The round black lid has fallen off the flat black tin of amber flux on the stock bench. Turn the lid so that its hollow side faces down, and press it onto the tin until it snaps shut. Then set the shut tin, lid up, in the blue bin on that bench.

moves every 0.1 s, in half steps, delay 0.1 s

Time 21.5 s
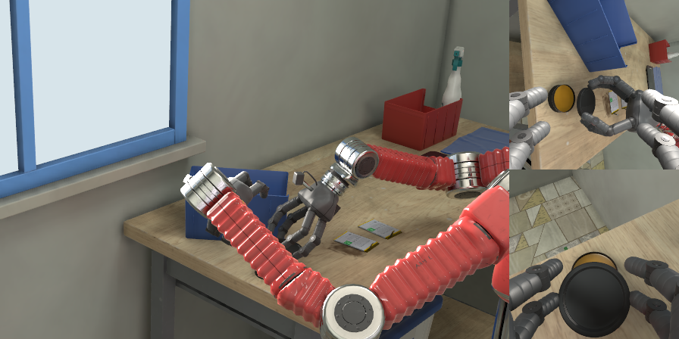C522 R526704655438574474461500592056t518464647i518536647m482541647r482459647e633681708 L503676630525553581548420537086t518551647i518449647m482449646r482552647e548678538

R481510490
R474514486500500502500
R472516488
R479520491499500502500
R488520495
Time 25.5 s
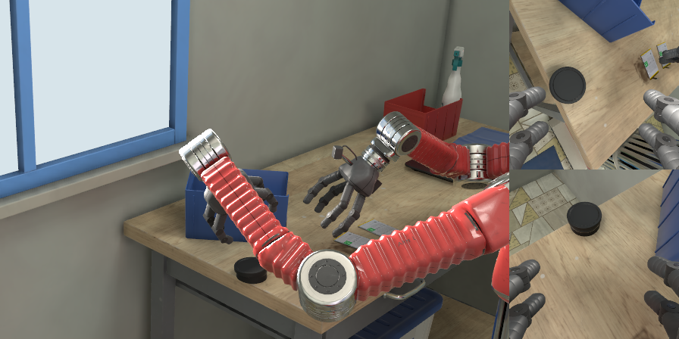C522 R548689664436576485475498597099t518442647i518558647m482558647r482442647e640680719 L505682637534578553580447528090t518553647i518447647m482447646r482553647e539671553

R567460570497514511500 L508510517484526520500e484468520
R564466575499514511500 L508510517484526518500e485470522
R563466579499516513500 L506510517484528518500e485468524
R560468578497516513500 L506510517484526520500e487470524
R557468574497514511500 L509510518484526520500e489472523
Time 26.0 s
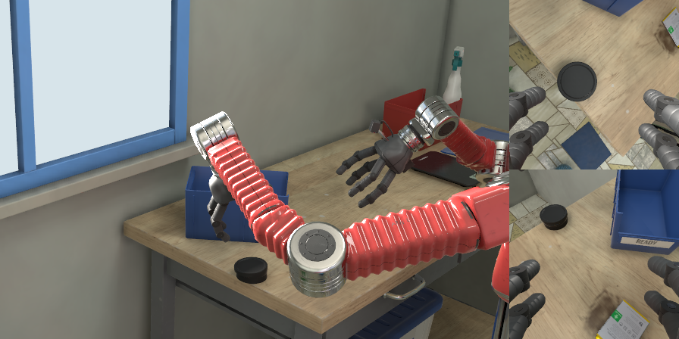C522 R565679684427568493489498599099t518442647i518558647m482558647r482442647e658681733 L506686641530590532593465512090t518553647i518447647m482447646r482553647e535663559

R551472566499512511500 L511510518484526520500e490472525
R542478554498510509500 L508516517484526520500e492480527
R530482538499508506500 L508526517484526520500e495492528
R520488524 L511538518484526518500
L508546517485522516500
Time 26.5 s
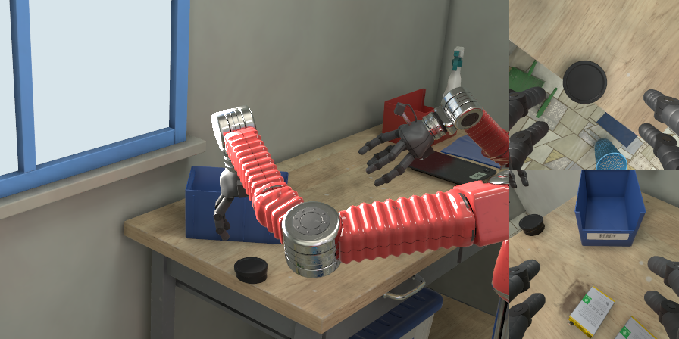C522 R576674698421562499498500600099t518442647i518558647m482558647r482442647e676681741 L508692645518598513598483493090t518553647i518447647m482447646r482553647e533657566

L508550515487520515500
L507544511492514510500
L504528507496508507500
L503512503
hold
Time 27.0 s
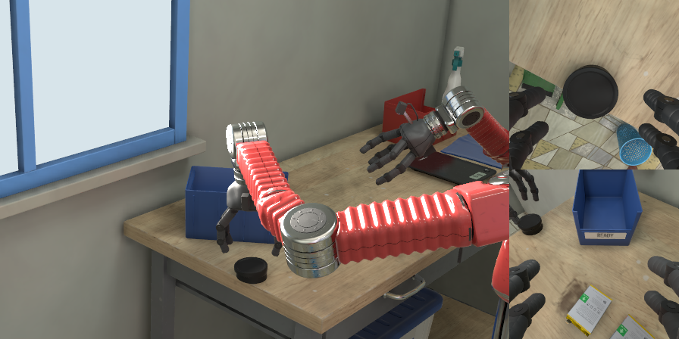C522 R577674699421562499498500600099t518442647i518558647m482558647r482442647e678681742 L509703648509600502598492481090t518553647i518447647m482447646r482553647e533660571

hold
L500496498
L500504498
L500518500
L500532500
L500540500501500498500
